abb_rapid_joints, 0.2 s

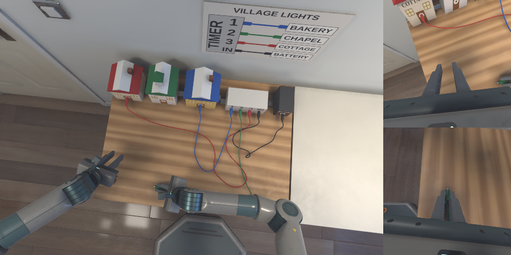R joints 49 6 -79 106 -134 71 8, 444 223 17, 8 55 -83, 99 -14 0, 11. L joints 79 79 -98 126 -125 52 44, 551 396 111, 50 -13 -86, -26 -97 0, 28. Torso joints 733. Base. Camera 487 72 1166, 20 4 -98, 11 -99 -2
T_ROB_R: MoveAbsJ [48.6,6.1,-78.8,105.6,-134.2,70.9,8.3], vmax, fine, tool0;
T_ROB_R: g_MoveTo 10.9;
T_ROB_L: MoveAbsJ [79.2,78.8,-98.1,126.3,-125.2,52.1,44.3], vmax, fine, tool0;
T_ROB_L: g_MoveTo 27.9;
Set_torso [733.0];
Set_base [0.0,0.0,0.0];

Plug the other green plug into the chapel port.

T_ROB_R: MoveAbsJ [49.1,5.6,-77.8,107.0,-135.2,73.2,11.7], vmax, fine, tool0;
T_ROB_R: g_MoveTo 0.3;
Set_base [-0.1,0.0,0.0];
